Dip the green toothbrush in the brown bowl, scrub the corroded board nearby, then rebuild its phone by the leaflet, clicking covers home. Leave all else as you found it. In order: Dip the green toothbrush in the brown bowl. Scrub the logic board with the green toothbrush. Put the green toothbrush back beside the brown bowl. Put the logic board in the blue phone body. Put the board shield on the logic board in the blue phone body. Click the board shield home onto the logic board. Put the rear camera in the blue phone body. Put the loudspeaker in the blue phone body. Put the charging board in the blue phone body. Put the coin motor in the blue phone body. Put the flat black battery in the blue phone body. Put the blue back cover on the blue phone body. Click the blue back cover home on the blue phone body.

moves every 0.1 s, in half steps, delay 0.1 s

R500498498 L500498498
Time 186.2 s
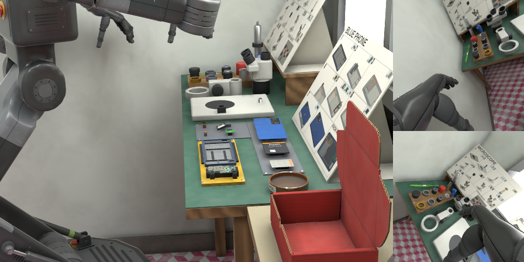C520 R488593698500600500588500548096t515488623i521606624m504606625r487607622l472604602e496562614 L424608760500600500412500452096t515512623i521394624m504394625r487393622l472396602e334597757

B500498496
B499492487
B497484474
B496475460
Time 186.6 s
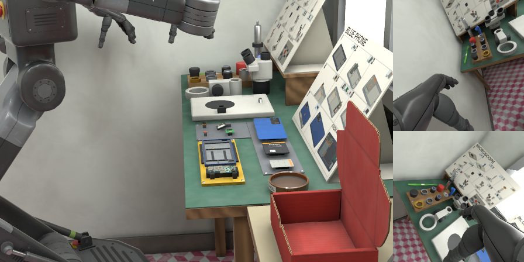C520 R489593694500600500589500546096t515488623i521606624m504606625r487607622l472604602e496562612 L426608758500600499411500454096t515512623i521394624m504394625r487393622l472396602e336597756

B494467448
B493461438
B492457430
B491453424
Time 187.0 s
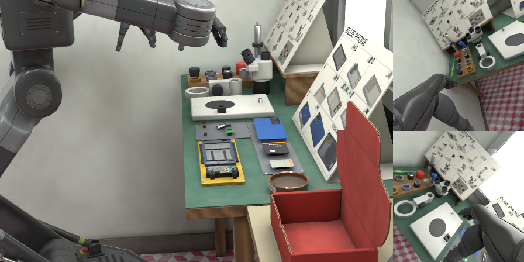C520 R498593664500600500595500532096t515488623i521606624m504606625r487607622l472604602e492562584 L446608736500600500405500468096t515512623i521394624m504394625r487393622l472396602e355598750

B490451419
B489450418
B490451421
B491453424
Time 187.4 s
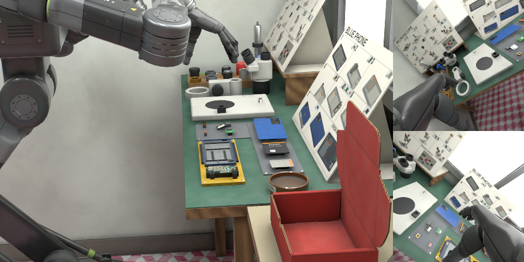C520 R502593619500600500600500510096t515488623i521606624m504606625r487607622l472604602e479562544 L468608701499600500400499490096t515512623i521394624m504394625r487393622l472396602e381597736

B492457429
B492463439
B494469450
B496476461
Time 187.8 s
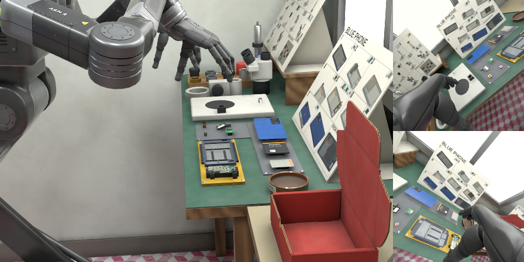C520 R497593581500600500600500491096t515488623i521606624m504606625r487607622l472604602e460562510 L479608668499600500400499509096t515512623i521394624m504394625r487393622l472396602e402597718

B498484475
B499493489
hold
hold
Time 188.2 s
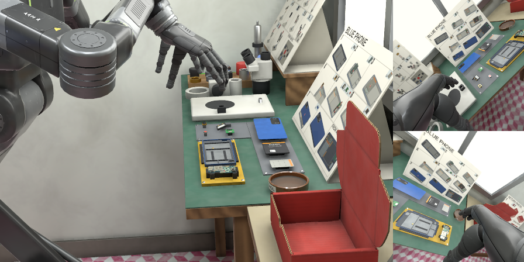C520 R494593569500600500599500484096t515488623i521606624m504606625r487607622l472604602e450562498 L481607657500600500401500515096t515512623i521394624m504394625r487393622l472396602e409597710

hold
hold
hold
hold
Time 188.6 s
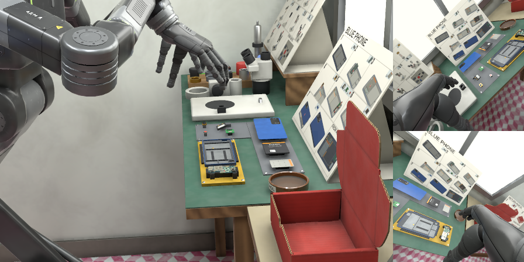C520 R494593570500600500599500485096t515488623i521606624m504606625r487607622l472604602e450562498 L481608658500600500401500515096t515512623i521394624m504394625r487393622l472396602e409597710

hold
hold
hold
Li501500500r500507501l500501500
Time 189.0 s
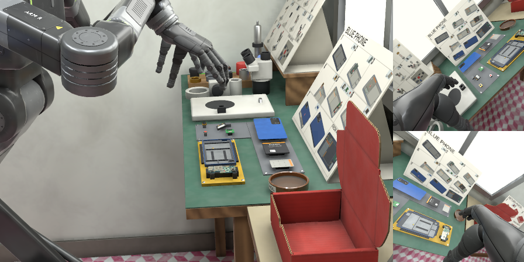C520 R494593570500600500599500485096t515488623i521606624m504606625r487607622l472604602e450562498 L481608658500600500401500515096t515512623i521394624m504394625r487393622l472396602e409597710

Li502500500m501500500r500533498l502518507
Lm502500500r502561474l505549500
Li502500500r502555453l507562474
Lr504531452l505544455
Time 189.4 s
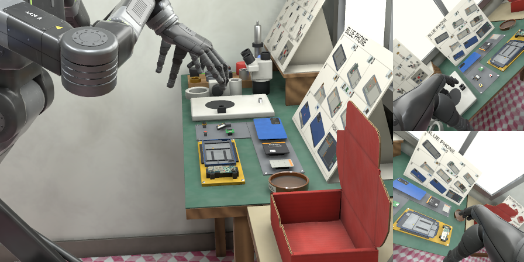C520 R494593570500600500599500485096t515488623i521606624m504606625r487607622l472604602e450562498 L481608658500600500401500515096t515512623i523395624m505394625r486444608l473432608e409597710

Lr502507473l503515461
Ll501500480
Lr500500495
R496498485 L503496509498496500500t500495501i500508501m500505500r500499496l501500497
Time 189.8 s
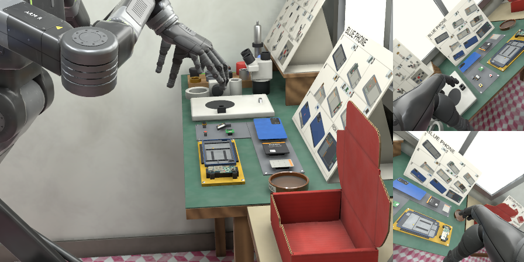C520 R494593570500600500599500485096t515488623i521606624m504606625r487607622l472604602e450562498 L481608658500600500401500515096t515512623i524395624m506394625r490460570l479461562e409597710

R488498462 L509490532496486501500t500490501i500514501m500511500l500500498
R476496433 L516484561494476501500t500489501i500514500m500512500
R468494412 L521480584491466503500t500487500i500511500m500512500
R464492399 L525478597489460502500t500488500i500512500m500512500
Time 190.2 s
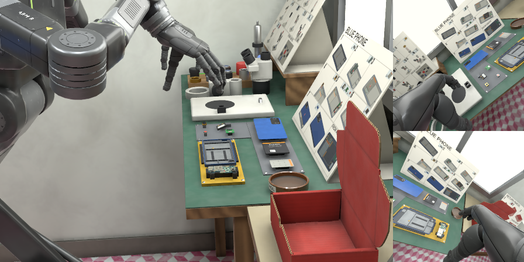C520 R491593562500600500599500485096t515488623i521606624m504606625r487607622l472604602e446561493 L484606666499600497400499505079t515502624i524410625m506405625r490460567l479461560e407597711

R464494397 L527476599489458502500t500487500i500513500m500512500
R464494395 L526476601489458502500t500487500i500512500m500512500
R466494395 L526476601489460502500t500488500i500512500m500512500
R466494395 L528476604489460502500t500490500i500512500m500512500
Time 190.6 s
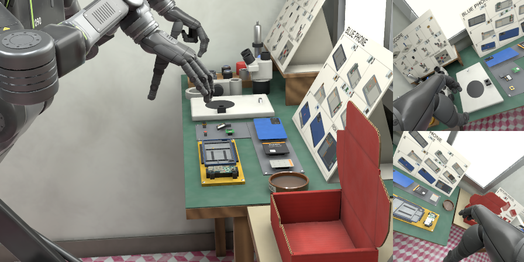C520 R485592542500600500599500485096t515488623i521606624m504606625r487607622l472604602e429557477 L488602685500599488403497478048t515486624i524424625m506420625r490460567l479461560e405596712

R466494397 L526478603489458502500t500491500i500505500m500512500
R466494397 L526480601489458502500t500491500i500504500m500505500
R464494395 L524482603491458503500t500497500i500502500m500505500
R466494397 L524484603491460503500t500497500
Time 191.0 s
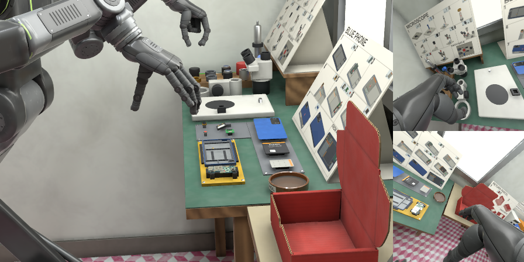C520 R478591522500600500599500485096t515488623i521606624m504606625r487607622l472604602e407551465 L493598705502598480412492452027t515475624i524433626m506432625r490460567l479461560e407594713

R466494397 L522486603490458498500t500498499i500502499m500503499r500500499
R466494397 L522488601490458496500t501490498i499505499m500505498r500500497l500500498
R466494397 L520488600491458494500t500499500i500501500m500501500r499500500l501500500
R470496408 L520490600493460495500t500495499i500502500m500502500r500500499l500500499
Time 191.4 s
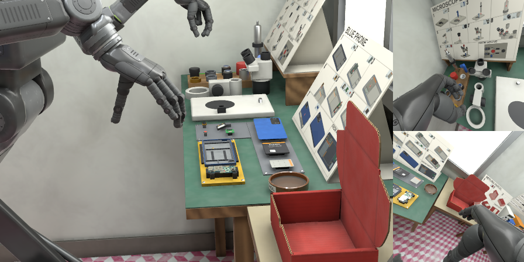C520 R471590502500600500599500485096t515488623i521606624m504606625r487607622l472604602e384541461 L498595724509596475429489431017t516469623i523437625m506437624r490460565l479461559e411592715

R476496423 L520492600491458492500t499503501i500497501m500497501r500500501l500500501
R484498449 L520494600491458492500
R492498474 L520494600491458494500
L520494600491458494500
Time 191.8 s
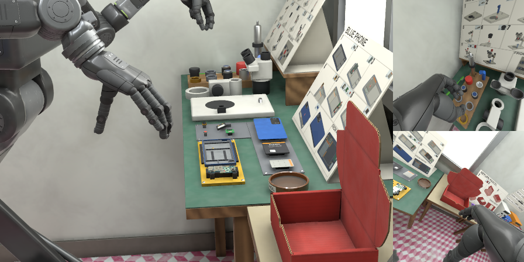C520 R467589489500600500599500485096t515488623i521606624m504606625r487607622l472604602e370534463 L501594744521594472449486415021t515471624i523435626m506435625r490460566l479461559e416589716

R502500498 L521494599493460495500
L518496588493464495500
L513494571495470495500
L508496548496478497500
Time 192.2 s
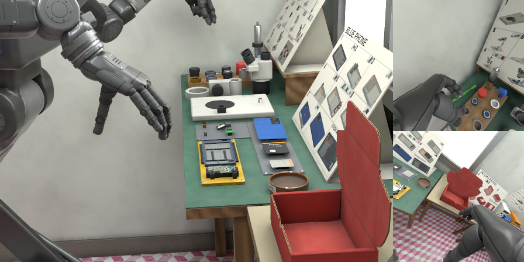C520 R467589489500600500599500485096t515488623i521606624m504606625r487607622l472604602e369534463 L505593762530591472472481406022t515471624i523435626m506434625r490460566l479461559e422584719

L505496521
L503498505
hold
L502498498
